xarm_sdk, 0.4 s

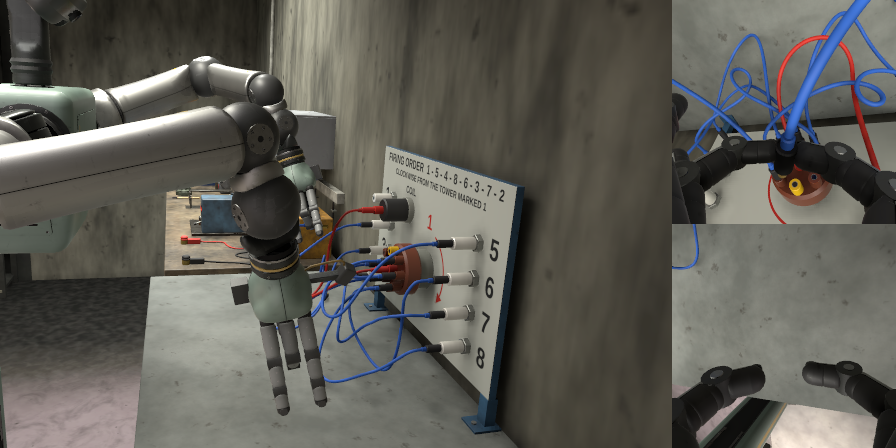R 441 -428 257, 21 34 -92, 1 -94 -35, 25, tips 0 -22 128, 23 103 129, 0 20 131, -23 101 130. L 581 45 300, 30 -24 -92, 35 93 -13, 8, tips 0 15 127, 23 -77 145, 0 -11 130, -23 -84 143. Base. Camera 297 -1124 602, 27 93 -23, 96 -26 6
right.set_servo_cartesian([440.6, -427.7, 257.2, -159.2, -11.4, -3.7])
right.set_gripper_position(167)
right.move_thumb(0.0, -22.2, 128.5)
right.move_index(23.0, 102.5, 129.0)
right.move_middle(0.0, 20.3, 130.9)
right.move_ring(-23.0, 101.4, 130.3)
left.set_servo_cartesian([581.5, 45.0, 299.8, -172.1, 21.2, 162.3])
left.set_gripper_position(51)
left.move_thumb(0.0, 14.7, 127.5)
left.move_index(23.0, -77.5, 144.8)
left.move_middle(0.0, -10.6, 129.9)
left.move_ring(-23.0, -83.6, 143.3)
base.move(0.0, 0.0, 0.0)

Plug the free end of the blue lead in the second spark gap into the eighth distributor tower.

right.set_servo_cartesian([440.3, -428.1, 257.0, -159.2, -11.4, -3.7])
right.set_gripper_position(169)
right.move_thumb(0.0, -22.1, 128.5)
right.move_index(23.0, 103.4, 129.0)
right.move_middle(0.0, 21.4, 130.8)
right.move_ring(-23.0, 102.4, 129.5)
left.set_servo_cartesian([667.7, 37.7, 249.8, -161.2, 22.0, 186.4])
left.set_gripper_position(0)
left.move_thumb(0.0, -2.0, 116.7)
left.move_index(23.0, -78.1, 144.8)
left.move_middle(0.0, 16.2, 109.0)
left.move_ring(-23.0, -88.6, 139.9)
